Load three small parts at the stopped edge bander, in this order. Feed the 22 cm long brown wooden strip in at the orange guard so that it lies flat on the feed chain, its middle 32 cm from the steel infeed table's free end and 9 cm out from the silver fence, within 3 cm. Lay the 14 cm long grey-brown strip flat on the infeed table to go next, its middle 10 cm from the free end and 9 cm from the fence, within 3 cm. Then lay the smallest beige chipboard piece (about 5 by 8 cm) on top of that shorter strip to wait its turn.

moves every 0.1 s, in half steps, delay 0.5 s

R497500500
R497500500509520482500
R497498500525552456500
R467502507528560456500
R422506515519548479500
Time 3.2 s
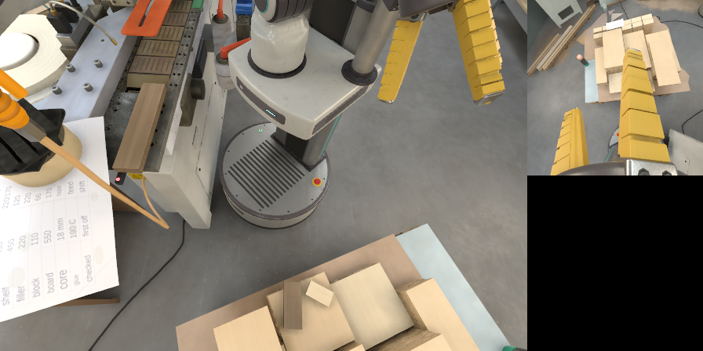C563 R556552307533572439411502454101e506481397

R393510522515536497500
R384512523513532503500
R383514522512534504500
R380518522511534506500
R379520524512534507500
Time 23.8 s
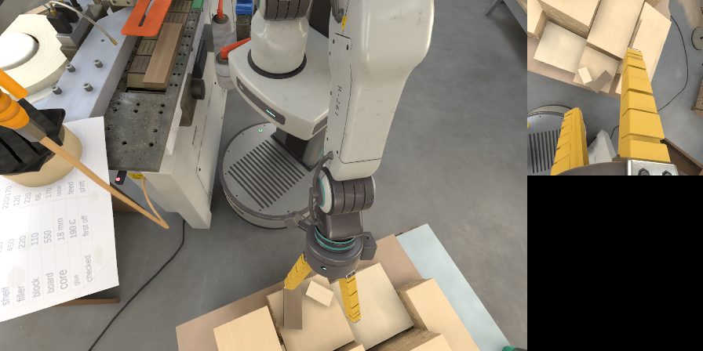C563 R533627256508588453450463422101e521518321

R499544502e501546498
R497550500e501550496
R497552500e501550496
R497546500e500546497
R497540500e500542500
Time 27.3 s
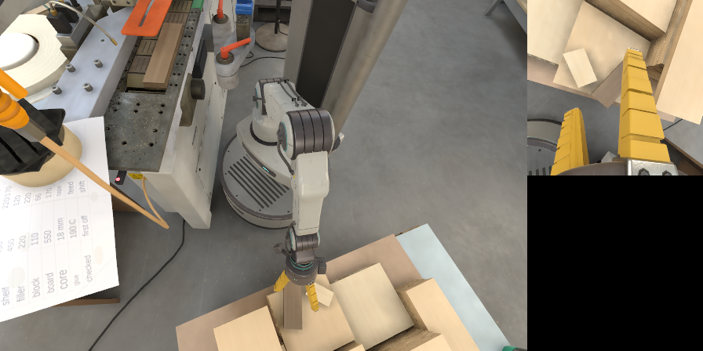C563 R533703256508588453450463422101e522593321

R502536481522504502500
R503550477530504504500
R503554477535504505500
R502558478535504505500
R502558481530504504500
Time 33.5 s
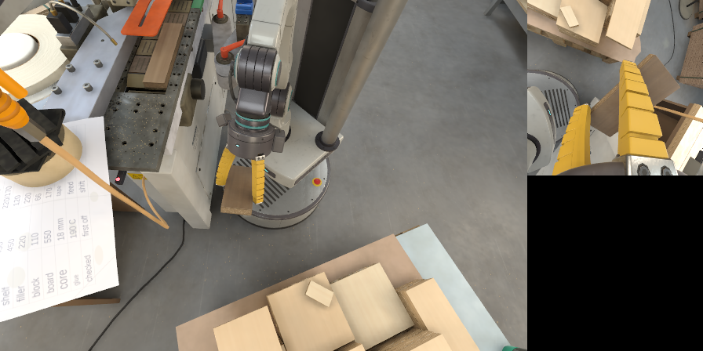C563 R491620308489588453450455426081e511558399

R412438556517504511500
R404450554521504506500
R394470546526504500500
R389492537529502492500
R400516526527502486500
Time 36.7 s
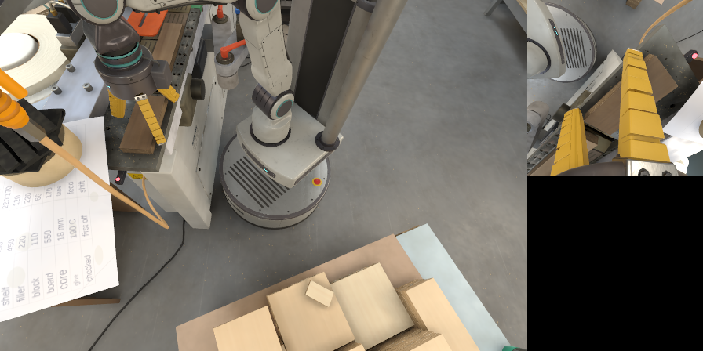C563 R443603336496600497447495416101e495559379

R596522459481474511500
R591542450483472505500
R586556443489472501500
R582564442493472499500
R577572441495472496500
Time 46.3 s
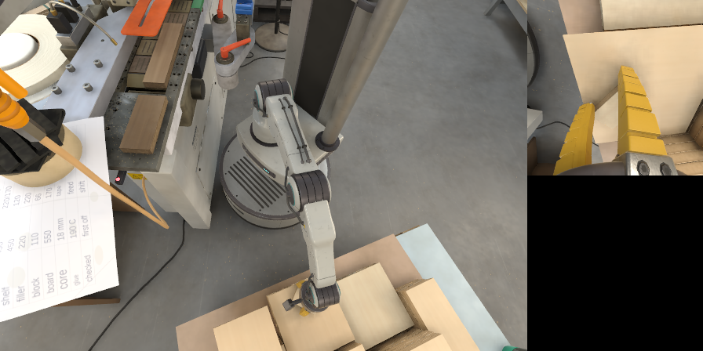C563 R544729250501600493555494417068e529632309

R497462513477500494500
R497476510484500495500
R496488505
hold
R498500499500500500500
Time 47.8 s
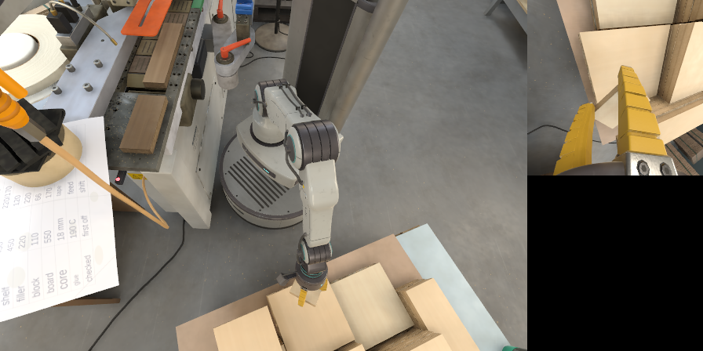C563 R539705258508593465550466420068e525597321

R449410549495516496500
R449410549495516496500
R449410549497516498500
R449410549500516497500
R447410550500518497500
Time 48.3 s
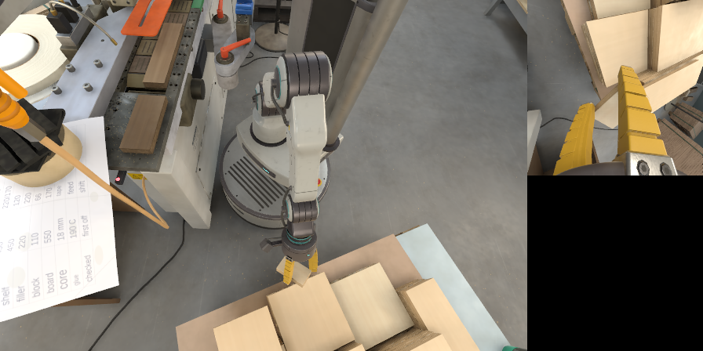C563 R527680271506589455538456419068e517574340

R445412550500518497500
R445412550501518498500
R445412550501520498500
R443412552501520498500
R440412552504522498500
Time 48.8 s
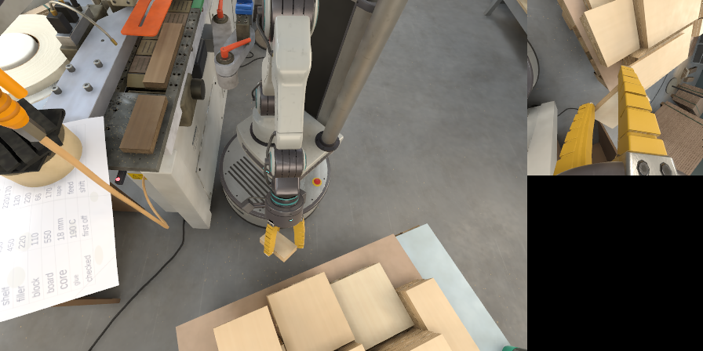C563 R514656284502587451524452416068e511561366

R439412551504522498500
R439414551503522500500
R438416553503522500500
R436416554504522501500
R434416555504524501500
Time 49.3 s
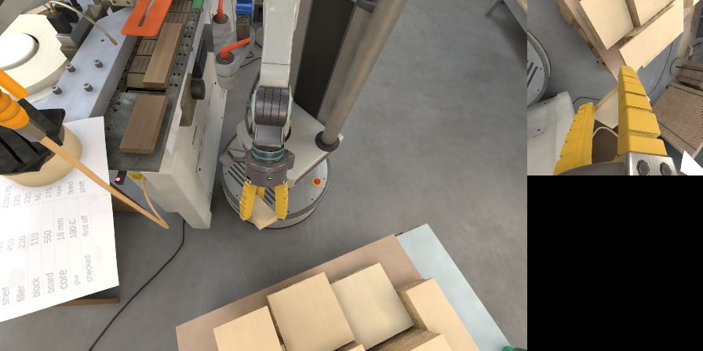C563 R501632298495587451508451413068e510557391

R431418555504526501500
R426422554507526501500
R419426553507526501500
R412432553510528500500
R403446548512528497500
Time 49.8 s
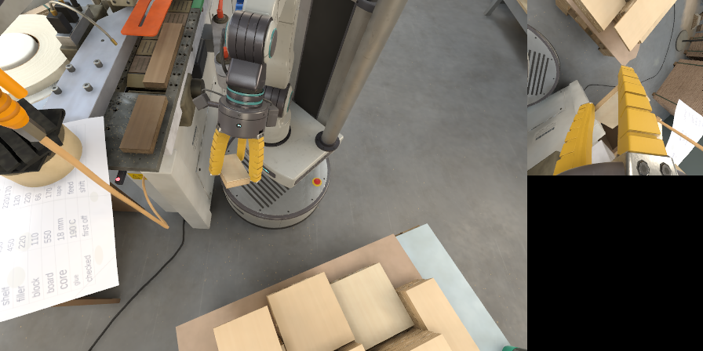C563 R487610313486588455490453412068e514558404

R392466542518526494500
R391492534522522489500
R403520522522518485500
R428540514519512482500
R454548510517506482500
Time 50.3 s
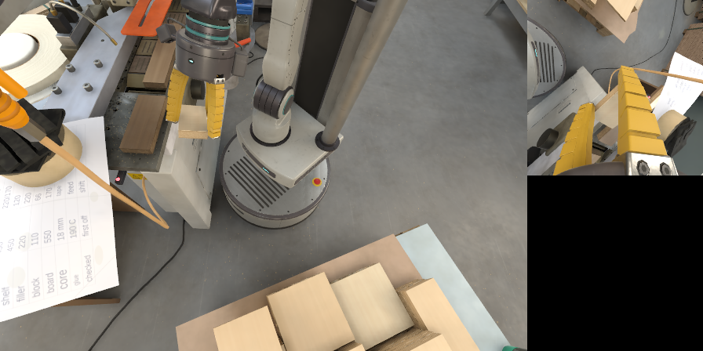C563 R469589326477590464469458415068e516558401

R477546507514502486500
R490540503510500487500
R496528502506500492500
R497512500
hold
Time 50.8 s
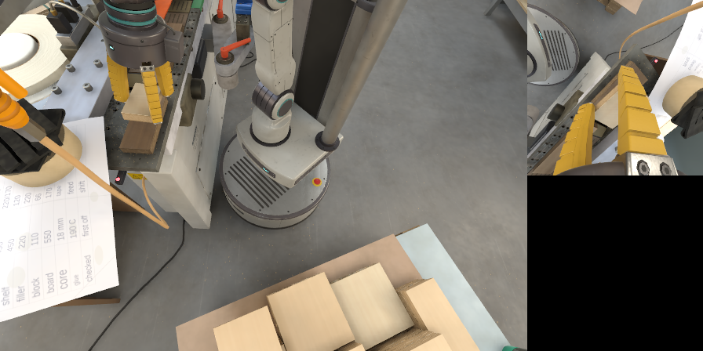C563 R446589333483597484450478416068e501558383

hold
hold
hold
R498502499
hold
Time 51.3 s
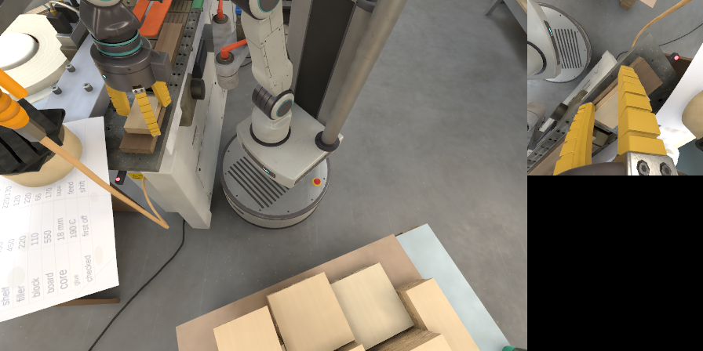C563 R443598334491599493448489416068e496559379

hold
R499500502
hold
hold
R498500499
R498500499500500500520
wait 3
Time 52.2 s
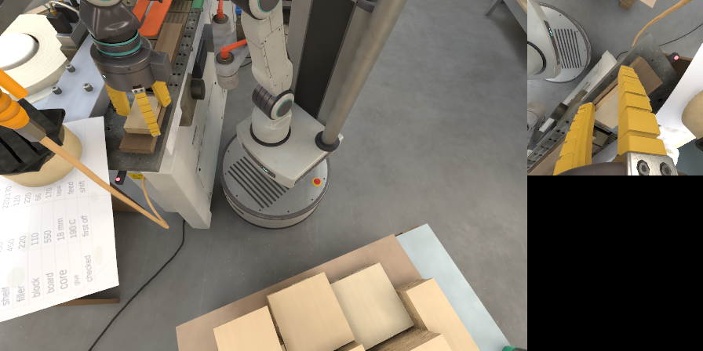C563 R443598334491599493448489416068e496559379

hold
hold
hold
hold
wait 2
R504474501494500508513
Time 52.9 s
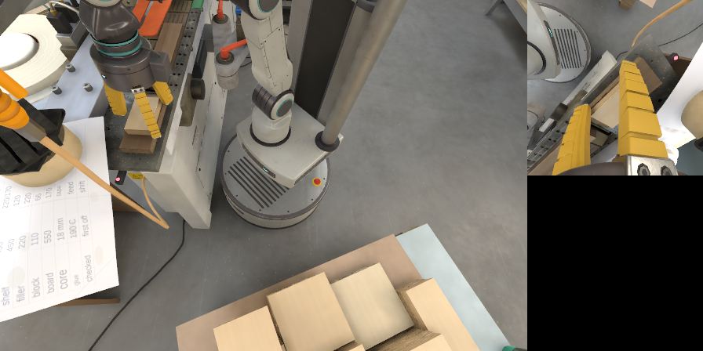C563 R443598334491599493448489416084e496559379

R514446501485500516500
R535428505477500523500
R551430507474500523500
R564436510474500520500
R567446509476498517500
R559458509477498513500
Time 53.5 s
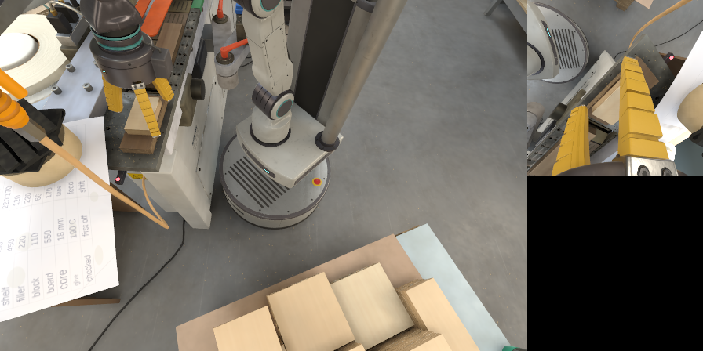C563 R444594334488599489448484416087e497559380

R549470506483498509500
R529484502490498503500
hold
hold
hold
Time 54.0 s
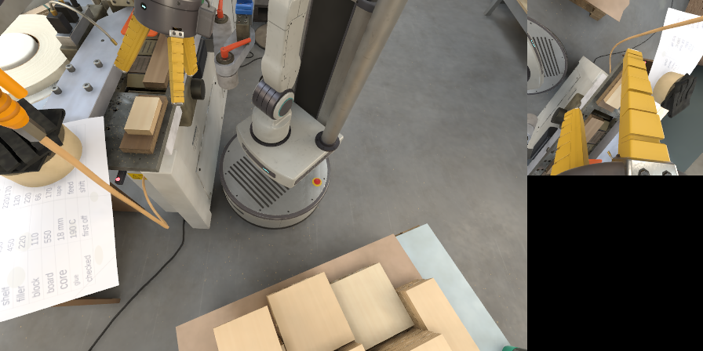C563 R459577336469590468454456422100e514557395

hold
hold
hold
hold
hold
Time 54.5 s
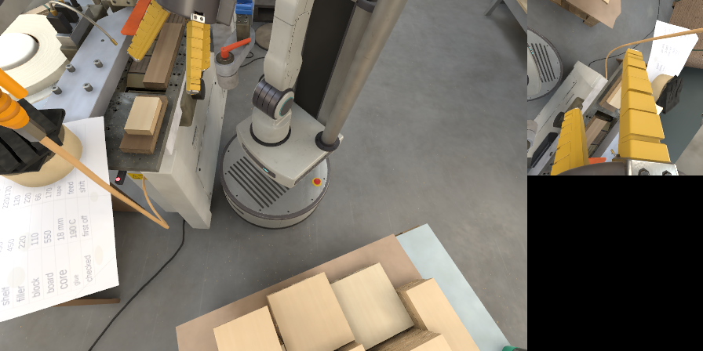C563 R464574337467587462456450425100e519558402

hold
hold
hold
hold
hold
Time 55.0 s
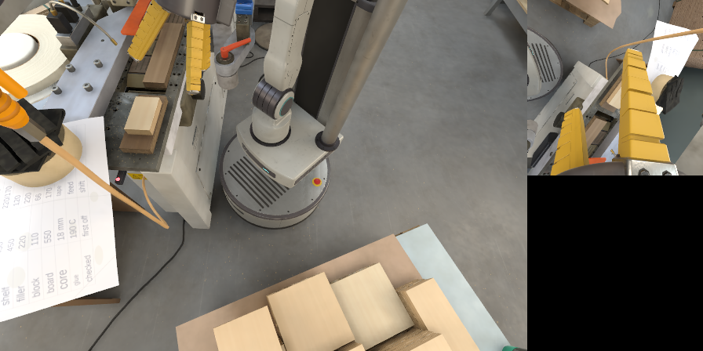C563 R464574337467587462456451425100e519558402

hold
hold
hold
hold
hold
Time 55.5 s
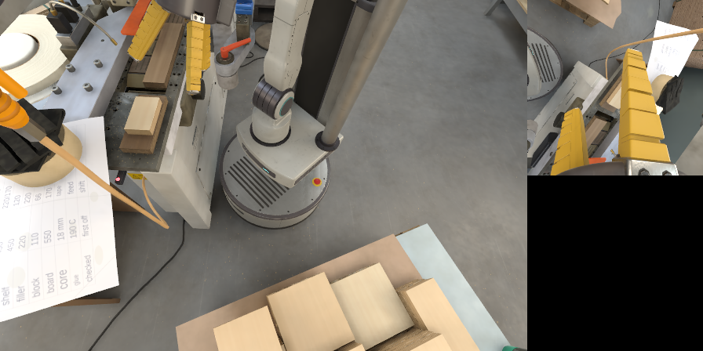C563 R464574337467587462456451425100e519558402

done
